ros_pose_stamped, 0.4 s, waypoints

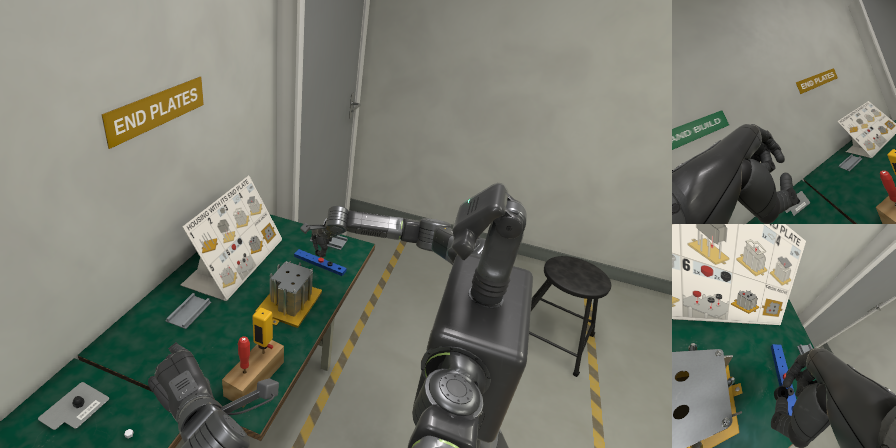R 539 -477 145, -1 2 -100, 69 -72 -2, 7, tips 17 31 107, 18 61 108, 6 45 63, -10 43 56, -22 42 51. L 449 341 447, 44 -49 -75, -74 27 -61, 7, tips 18 -31 106, 18 -63 108, 6 -44 74, -10 -40 66, -21 -39 60. Base. Camera 39 782 1138, 28 -79 -54, -93 -37 7
right_pose: {position: {x: 0.5395, y: -0.4767, z: 0.1454}, orientation: {x: -0.928, y: -0.373, z: 0.000, w: 0.011}}
right_gripper: {position: 0.0068}
right_thumb: {thumb_x: 0.0174, thumb_y: 0.0311, thumb_z: 0.1067}
right_index: {index_x: 0.0184, index_y: 0.0611, index_z: 0.1080}
right_middle: {middle_x: 0.0064, middle_y: 0.0447, middle_z: 0.0632}
right_ring: {ring_x: -0.0104, ring_y: 0.0426, ring_z: 0.0560}
right_little: {little_x: -0.0219, little_y: 0.0422, little_z: 0.0511}
left_pose: {position: {x: 0.4490, y: 0.3408, z: 0.4472}, orientation: {x: -0.495, y: 0.794, z: -0.347, w: 0.060}}
left_gripper: {position: 0.0071}
left_thumb: {thumb_x: 0.0177, thumb_y: -0.0312, thumb_z: 0.1060}
left_index: {index_x: 0.0176, index_y: -0.0630, index_z: 0.1083}
left_middle: {middle_x: 0.0063, middle_y: -0.0436, middle_z: 0.0742}
left_ring: {ring_x: -0.0096, ring_y: -0.0404, ring_z: 0.0662}
left_little: {little_x: -0.0212, little_y: -0.0392, little_z: 0.0596}
base: {forward: 0.0000, left: 0.0000, turn_left: 0.000}

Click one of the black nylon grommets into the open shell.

right_pose: {position: {x: 0.5626, y: -0.3870, z: 0.1430}, orientation: {x: -0.881, y: -0.472, z: 0.000, w: 0.006}}
right_gripper: {position: 0.0000}
right_thumb: {thumb_x: 0.0180, thumb_y: 0.0358, thumb_z: 0.1040}
right_index: {index_x: 0.0194, index_y: 0.0542, index_z: 0.1050}
right_middle: {middle_x: 0.0064, middle_y: 0.0445, middle_z: 0.0629}
right_ring: {ring_x: -0.0106, ring_y: 0.0426, ring_z: 0.0556}
right_little: {little_x: -0.0215, little_y: 0.0423, little_z: 0.0512}
left_pose: {position: {x: 0.4493, y: 0.3412, z: 0.4470}, orientation: {x: -0.495, y: 0.794, z: -0.348, w: 0.060}}
left_index: {index_x: 0.0178, index_y: -0.0620, index_z: 0.1081}
left_middle: {middle_x: 0.0063, middle_y: -0.0440, middle_z: 0.0740}
left_ring: {ring_x: -0.0097, ring_y: -0.0398, ring_z: 0.0656}
left_little: {little_x: -0.0210, little_y: -0.0391, little_z: 0.0595}
base: {forward: 0.0000, left: -0.0001, turn_left: 0.000}
